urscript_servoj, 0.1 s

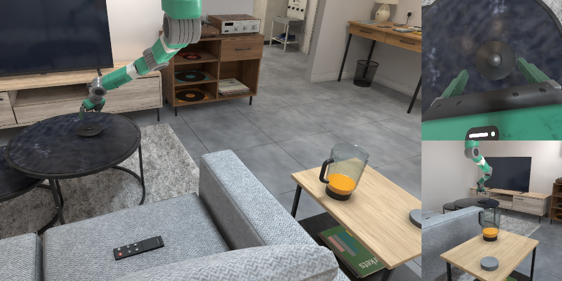R joints 92 58 -104 57 39 -39 53, 344 -564 587, 28 -47 -84, -86 -51 0, 110. Torso joints 304. Base. Camera 394 1144 1363, -36 -78 -50, -92 40 4
servoj([1.6075, 1.0173, -1.8087, 1.0025, 0.6801, -0.6722, 0.9186])
rq_move(0)
set_torso([0.304])
set_base([0.000, 0.000, 0.0000])

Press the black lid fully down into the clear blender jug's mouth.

servoj([1.6138, 1.0203, -1.8074, 1.0155, 0.6784, -0.6805, 0.9194])
set_torso([0.278])
